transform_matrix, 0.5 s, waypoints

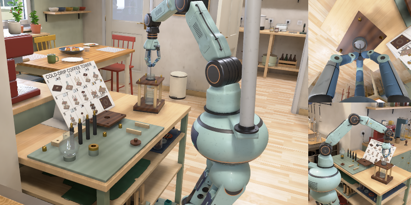R 310 -487 267, 0 0 -100, 99 -12 0, 7, tips 0 -10 145, 12 7 145, -9 6 146. Base. Camera 262 1290 657, 1 -94 -33, -100 -3 4
matrix: 0.117 0.993 -0.004 0.310 0.993 -0.117 0.000 -0.487 -0.001 -0.004 -1.000 0.267; gripper: 0.007; thumb: 0.000 -0.010 0.145; index: 0.012 0.007 0.145; middle: -0.009 0.006 0.146
base: 0.000 0.000 0.000

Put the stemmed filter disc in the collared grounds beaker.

matrix: 0.115 0.993 -0.009 0.310 0.993 -0.115 -0.001 -0.487 -0.002 -0.009 -1.000 0.225; gripper: 0.005; thumb: 0.000 0.005 0.136; index: -0.010 -0.005 0.130; middle: 0.014 -0.006 0.129
